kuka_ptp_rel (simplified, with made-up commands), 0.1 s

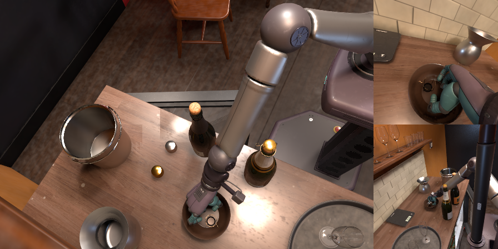R joints -42 63 27 80 -10 2 1, 318 601 942, -26 19 -95, 48 88 4, 24, tips 16 20 106, 16 74 107, 6 43 73, -10 41 63, -22 40 56. Torso joints 806. Camera 228 628 1855, 29 -27 -92, -88 -46 -14

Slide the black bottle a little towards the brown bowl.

PTP_REL {A1 0.10, A2 -1.33, A3 0.13, A4 0.37, A5 0.26, A6 0.87, A7 0.26}
GRIP(24.3)
